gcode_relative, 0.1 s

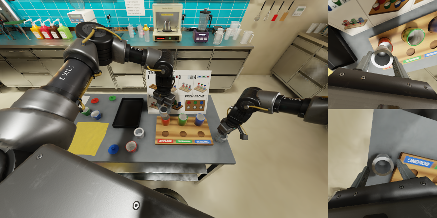R 545 -183 54, 0 0 -100, -71 70 0, 76. L 538 176 149, -1 0 -100, -25 -97 0, 57. Base. Head 20 49. Camera 124 26 653, 62 23 -75, 34 -94 0

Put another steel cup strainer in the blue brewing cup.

T1 G91 G1 X0.2 Y-0.2 Z-1.1
T2 G91 G1 X0.4 Y-1.7 Z-4.9 A0.0 B0.0 C0.0 S53.2
